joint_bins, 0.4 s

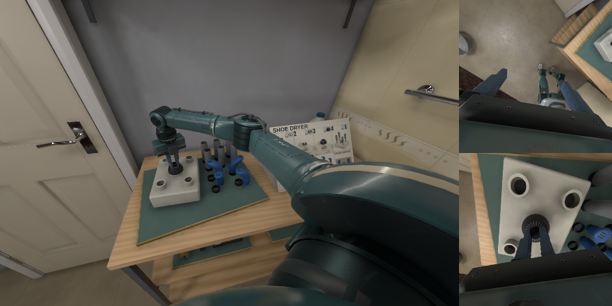R joints 83 24 -82 55 80 -87 -147, 624 -208 142, 7 -1 -100, -6 -100 0, 17. L joints -22 143 40 74 136 -105 20, 435 323 496, 0 0 -100, 0 -100 0, 110. Torso joints 468. Base. Head -41 36. Camera 95 -57 550, 61 -53 -58, -66 -75 0

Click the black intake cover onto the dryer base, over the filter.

125 127 128 125 127 131 127 1 127 129 128 127 128 128 128 255 128 128 128 128 128 128
